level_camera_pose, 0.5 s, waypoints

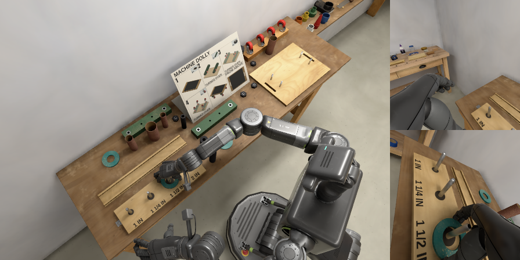R -147 1167 357, -2 100 0, -100 -2 -3, 80, tips 15 -1 125, 23 94 126, 6 94 125, -10 40 63, -21 39 57. L -152 887 90, -38 82 43, 88 17 44, 96, tips 15 12 123, 21 -106 124, 4 -106 125, -13 -107 122, -28 -104 102. Base. Camera 1200, -2 89 46, 100 3 0
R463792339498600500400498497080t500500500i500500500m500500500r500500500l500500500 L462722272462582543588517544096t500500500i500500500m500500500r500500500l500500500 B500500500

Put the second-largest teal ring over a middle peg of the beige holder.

R463792338497600500400497495066t501511501i500494500m500495500r500500496l500500496 L462722272462582543588518544096 B499499500
